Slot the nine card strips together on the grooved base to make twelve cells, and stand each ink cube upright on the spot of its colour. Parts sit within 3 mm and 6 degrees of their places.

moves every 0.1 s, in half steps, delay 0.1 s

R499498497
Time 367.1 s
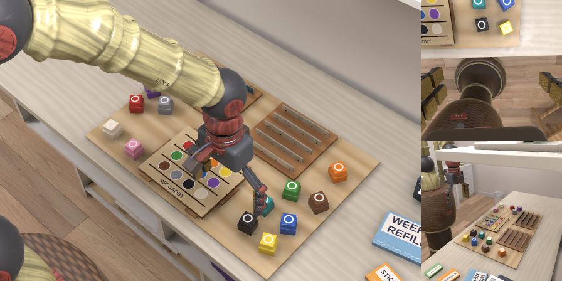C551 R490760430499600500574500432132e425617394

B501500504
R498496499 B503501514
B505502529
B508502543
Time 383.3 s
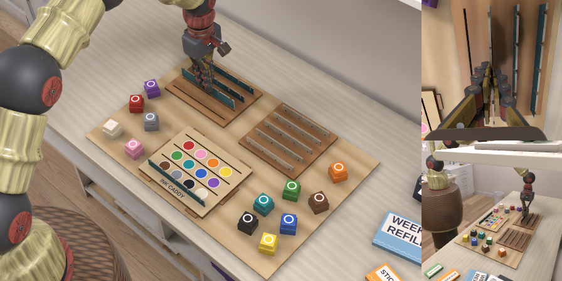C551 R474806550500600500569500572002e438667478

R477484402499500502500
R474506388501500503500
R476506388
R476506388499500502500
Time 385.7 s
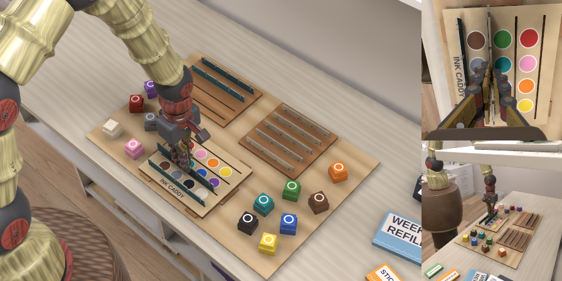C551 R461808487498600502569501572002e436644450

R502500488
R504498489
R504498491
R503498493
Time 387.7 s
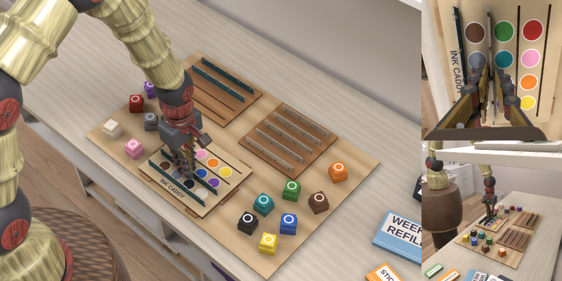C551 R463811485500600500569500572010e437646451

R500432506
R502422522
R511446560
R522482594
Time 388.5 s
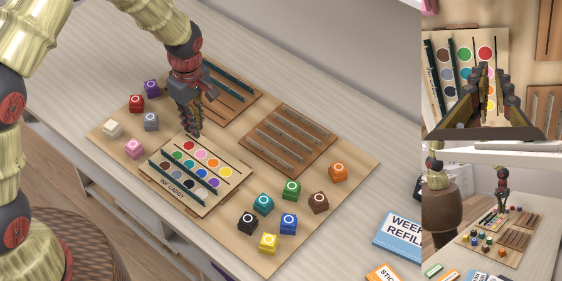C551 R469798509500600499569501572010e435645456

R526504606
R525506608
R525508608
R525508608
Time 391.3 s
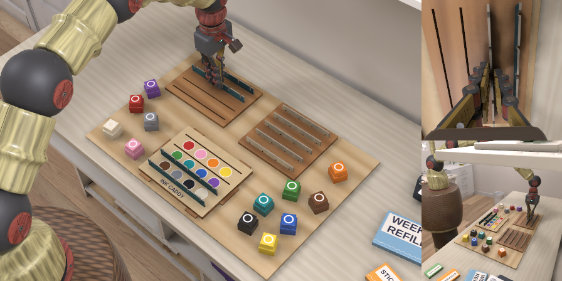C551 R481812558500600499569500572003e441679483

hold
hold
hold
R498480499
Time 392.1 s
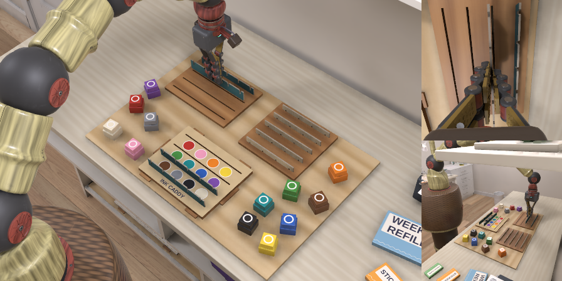C551 R481805556500600500569500572002e441674481

R479484402
R477502391
R477502391499500502500
R475504390
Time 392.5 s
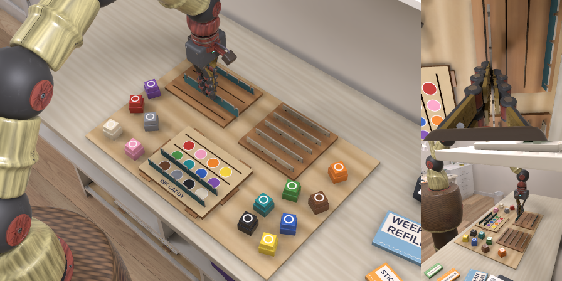C551 R477802536499600501569500572002e439660471

R475504390499502502500
R475504392
R475504390499500502500
R476506395
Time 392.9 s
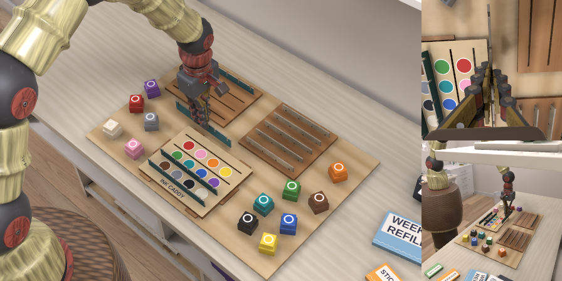C551 R472803513498600502570500572002e438650460

R479506402
R485508432
R491512462
R494510487
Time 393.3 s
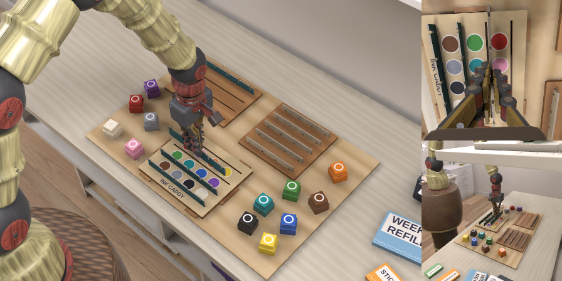C551 R468805495497600502569500572002e438645452

R497504497500500500500
R498498499
hold
hold
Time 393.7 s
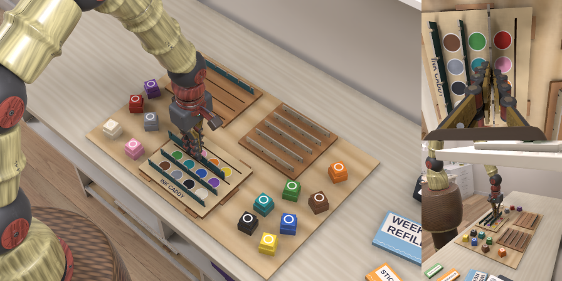C551 R468807495497600502569501572002e438646452

hold
hold
R500502500
R503506499
R503506497500498500500
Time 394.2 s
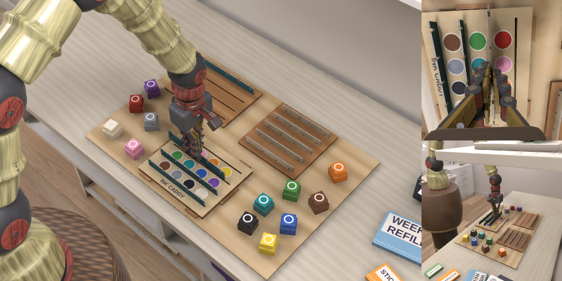C551 R468807495497600502569501572002e439646452

R502502494
R503500493
R502498488
R505498487
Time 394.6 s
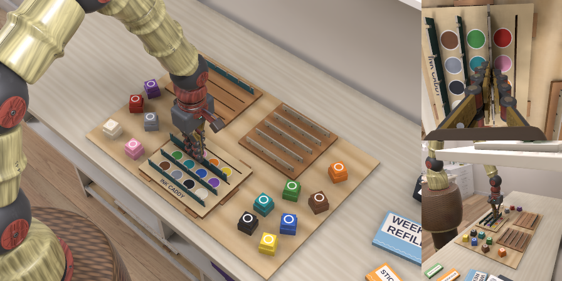C551 R469808494497600502569501573002e440647452

R505498487
R504498491
R502498494
R501500498499502497500
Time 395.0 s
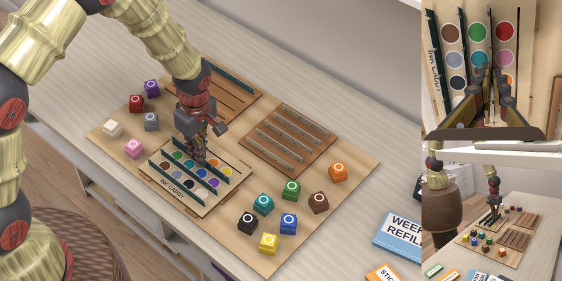C551 R470809492497600502569501573002e441647451

R500504500
R497506501497500497500
R497506501
R497504501
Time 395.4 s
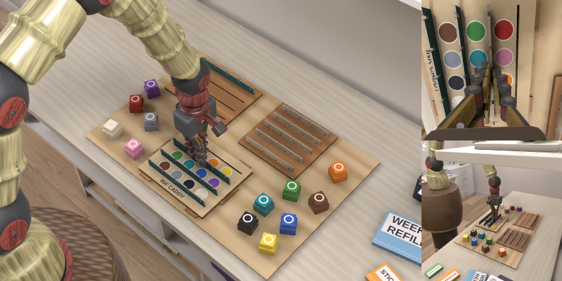C551 R471810492499600500569501572002e440648452

R498500499501500498500
R499500497
hold
R499498497498500499500
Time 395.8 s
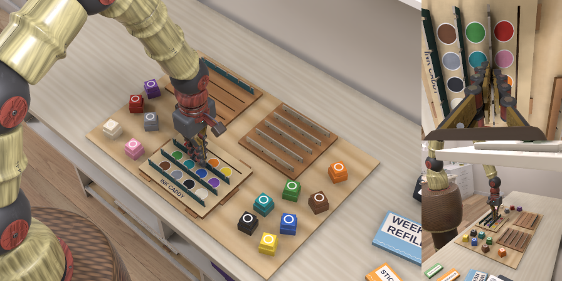C551 R470810492499600500569500572002e440649453

hold
hold
R498498499501500498510
R498498499499500497504
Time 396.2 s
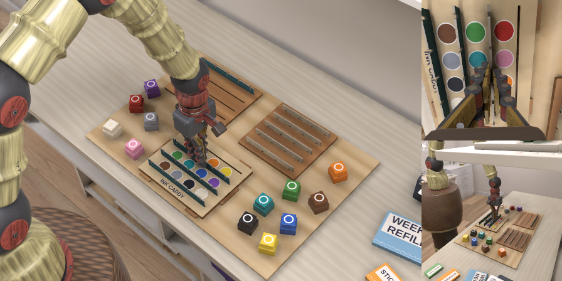C551 R470810492499600500569501572002e440649453

hold
hold
R499498497500500500500
hold
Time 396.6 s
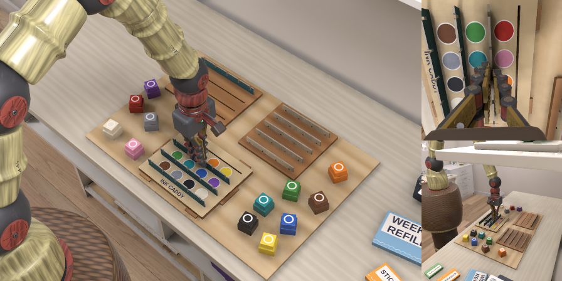C551 R470810492500600500569500572006e440649453

R499488497
R498474499
R499450504
R501428513
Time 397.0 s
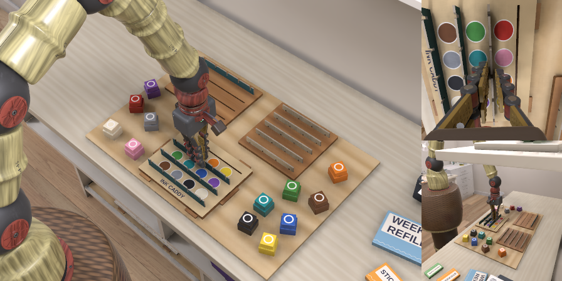C551 R471809492500600500569501572010e440647452

R509434540
R517466575
R521496602
R526506612
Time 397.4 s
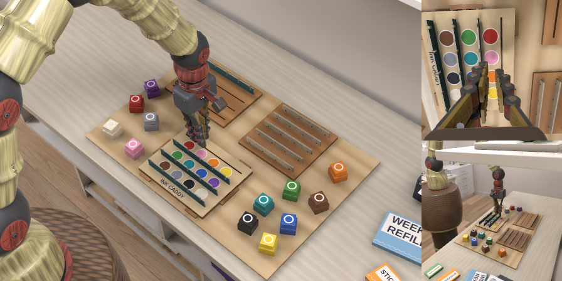C551 R472797500500600500569500572010e437643452

R525506610
R524502605
R523502603
R522502605
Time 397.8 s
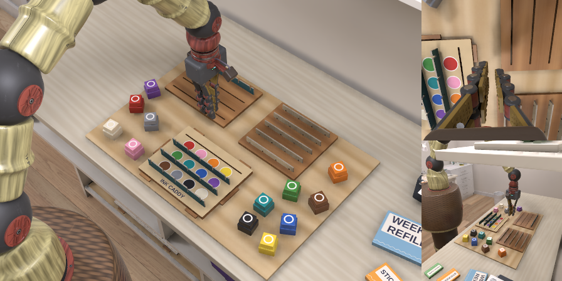C551 R478799524499600499569501572010e439653464

R523506607
R523506609
R522508605
R522506600
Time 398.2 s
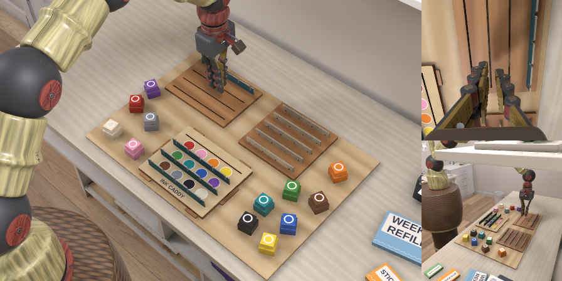C551 R484801548499600498569502572010e442667476

R517510579
R511516545
R503514516
R499504502
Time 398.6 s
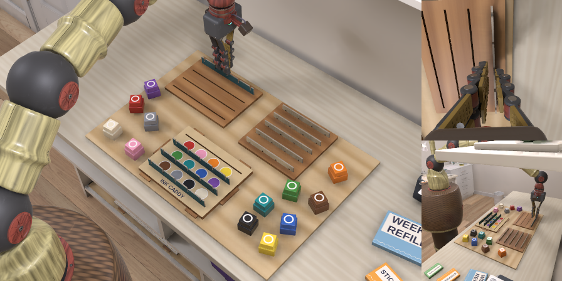C551 R488805565499600498569502572010e444683484

hold
hold
hold
R499514497
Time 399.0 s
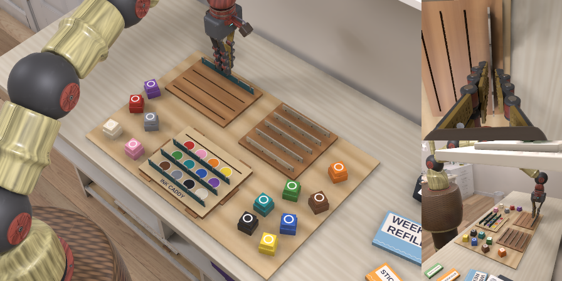C551 R488805565500600499569501572010e444683485

R497528497
R498528495
R499516497502500501490
R499504497
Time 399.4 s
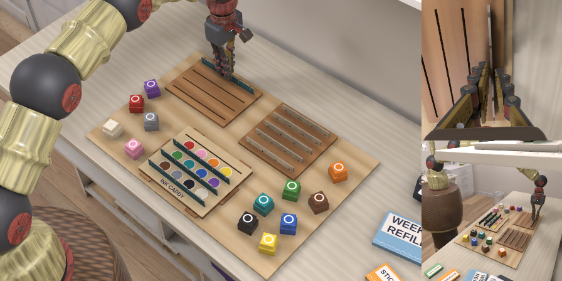C551 R488811565500600499569501572010e444687485

R497500497
hold
hold
hold
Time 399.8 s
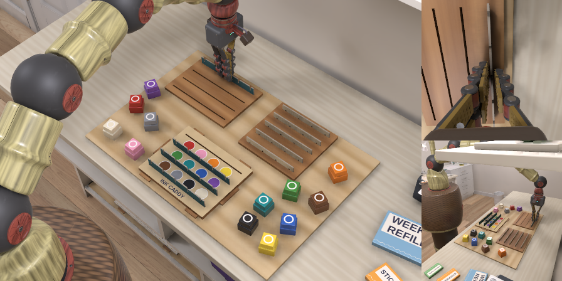C551 R488812565499600500569501572006e445687485

hold
hold
hold
hold
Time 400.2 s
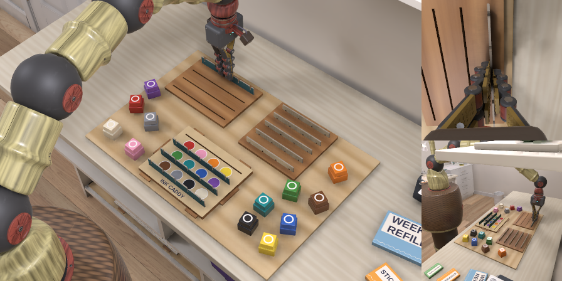C551 R488812565499600500569501572002e445687485

hold
R497496497
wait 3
R497480497
R496464494
R493442480
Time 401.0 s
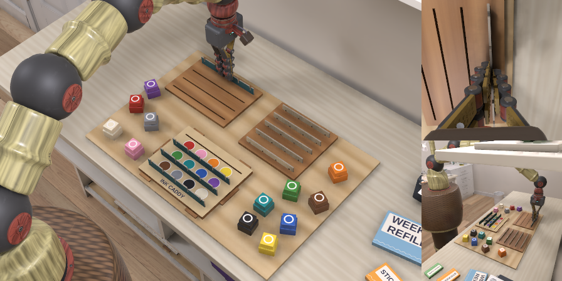C551 R488811565499600500569500572002e445686485

R488438459
R484452430
R479480402
R477498391
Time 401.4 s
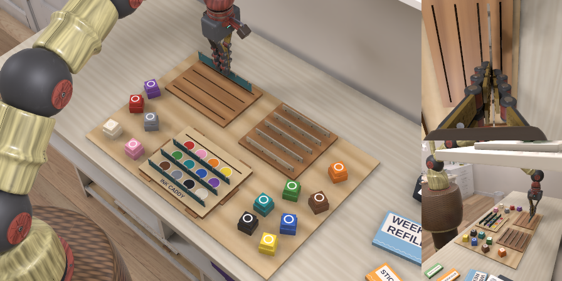C551 R486800557500600501569500572002e443672479

R478502389499500502500
R477502391
R475502390499500502500
R475500390
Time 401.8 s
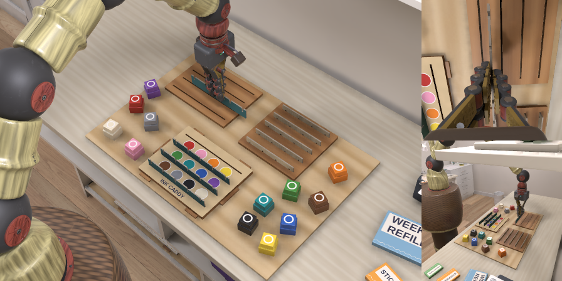C551 R482801534499600501569500572002e441659468

R475502390
R478506395499500502500
R479512404
R486516435
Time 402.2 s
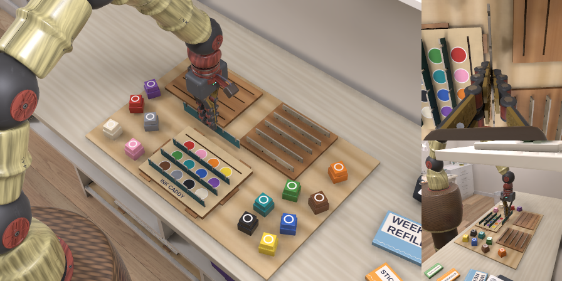C551 R477802511498600502569500572002e440650457

R491518467
R496514488
R499506497
R498498499
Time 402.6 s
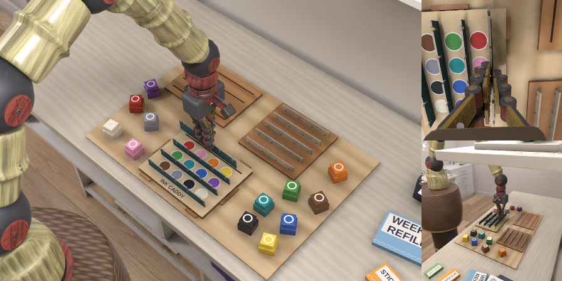C551 R475806502498600502569501572002e441650455

hold
hold
hold
hold
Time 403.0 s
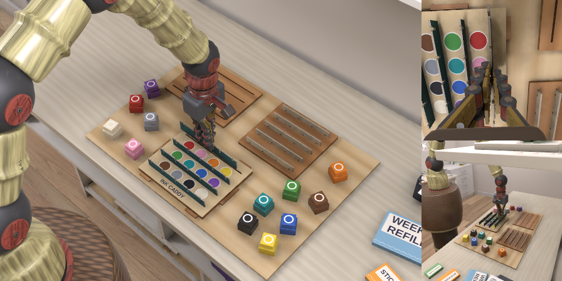C551 R475806502498600502569500572002e441650455

R502500501
R504502500
R503504499
R501502498
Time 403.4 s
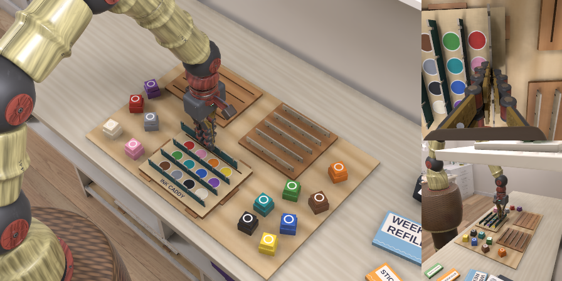C551 R476807502498600501569501572002e442650455

R500500496
R502500494502500501500
R503500493
R504498489
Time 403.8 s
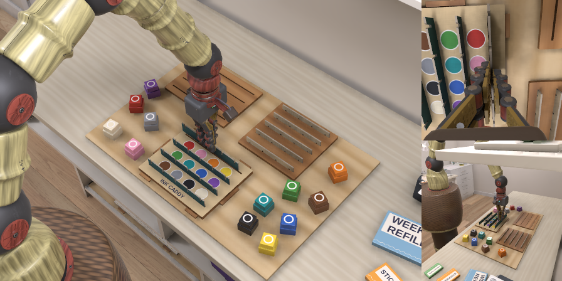C551 R476808502497600502569500572002e443651455

R502498488
R502498488
R504498491
R502500494498500499500
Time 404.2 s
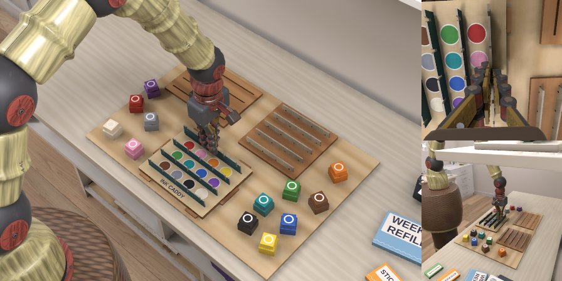C551 R478809500497600502569500572002e444651454

R501502498
R498504499497500497500
R497506501
R497506501499500497500
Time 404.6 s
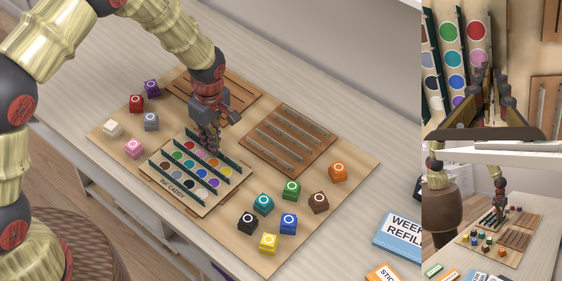C551 R478809499498600500569501572002e444652455

R498504499
hold
hold
R498496499
R498490499
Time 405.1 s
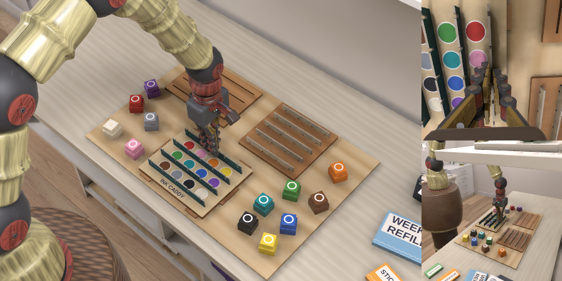C551 R478810500499600500569501572002e443652455

R496486500
R492484503502500501500
R492484505
R491486507503500503500
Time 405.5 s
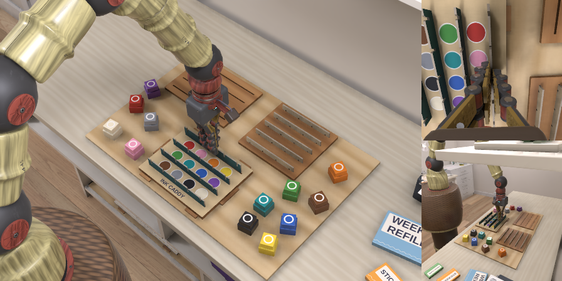C551 R477808500499600500569501572002e443651455

R491486507
R493488506
R495494502502500501500
R496500499
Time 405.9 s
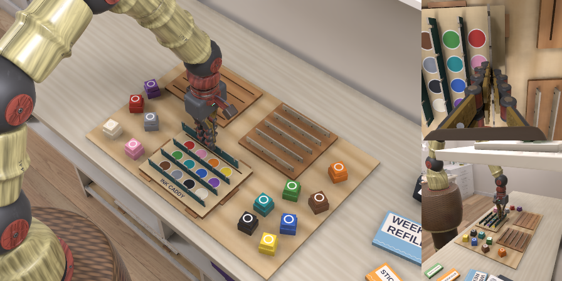C551 R476806502498600501569501572002e442650454

hold
hold
hold
R498500499
R498504499503500503500
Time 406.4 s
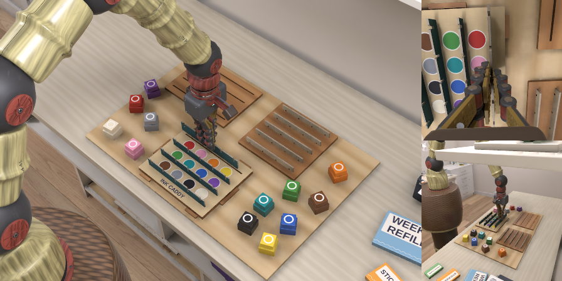C551 R476807502497600502569501572002e442650454

R498506499505500504500
R501504496
R502502494501500503500
R504500491
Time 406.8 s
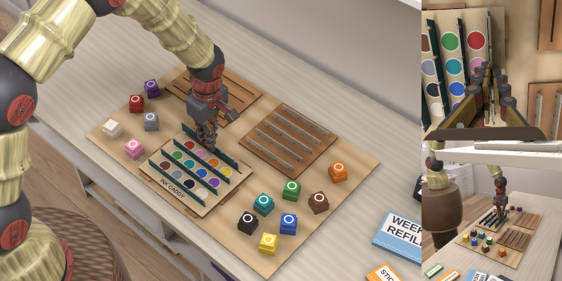C551 R476808502496600504569500572002e443651454

R504500489
R502498488
R502498488
R504498491501500498500
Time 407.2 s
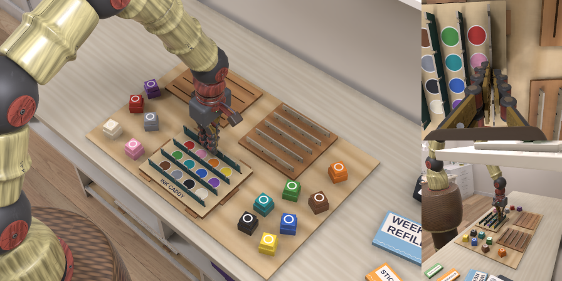C551 R477809500494600504569501572002e445651453

R502500494
R501500498497500497500
R500504500
R497506501497500497500
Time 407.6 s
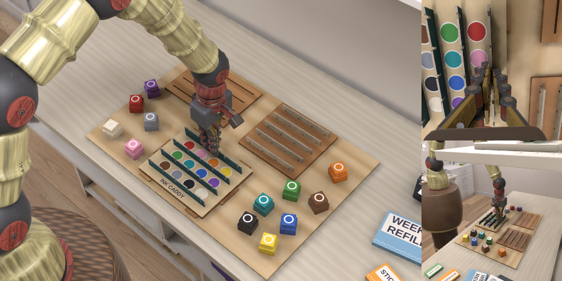C551 R478809499495600504569501572002e445652453

R497506501
R498504499
hold
R498500499499500497500
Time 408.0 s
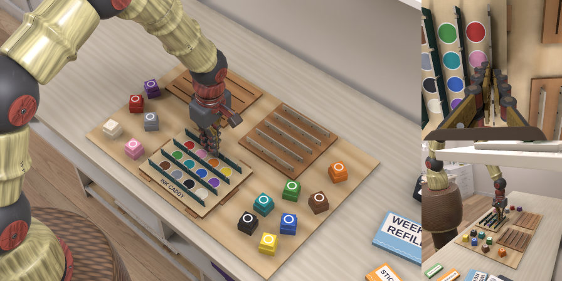C551 R478811500496600503569501572002e445653455

hold
hold
R498496499500500500500
hold
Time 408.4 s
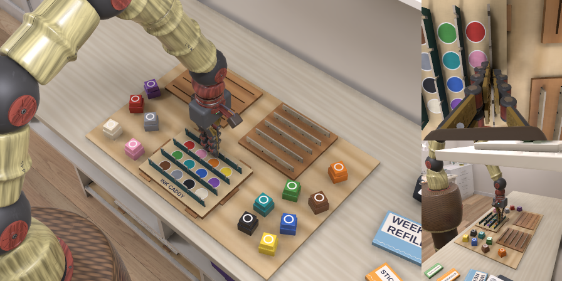C551 R478811500497600502569501572002e445653455

hold
hold
R498496499501500498510
R498496499500500500504
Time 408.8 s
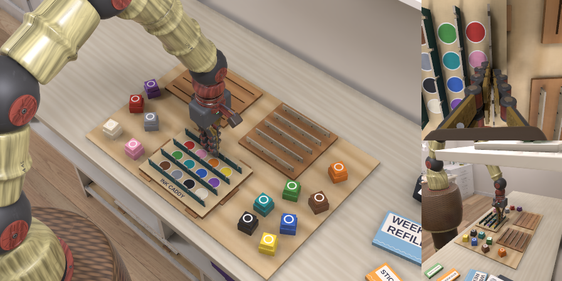C551 R478811500497600502569501572002e445653455

hold
R499498497
hold
hold
hold
